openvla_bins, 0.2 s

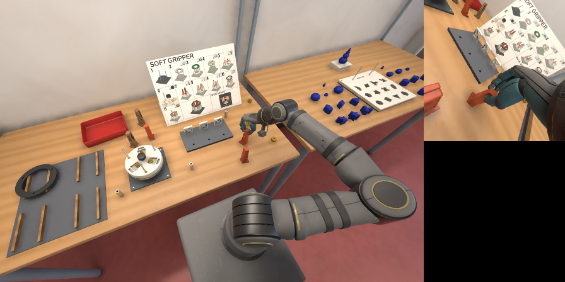R 147 -43 748, 0 59 81, -67 -60 44, 14, tips 13 25 104, 18 52 105, 3 51 105. Base. Camera 662, 0 -59 -80

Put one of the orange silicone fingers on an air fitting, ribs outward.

125 123 120 128 126 125 0 128 128 128 128 128 128 128 128 128 128 128 128
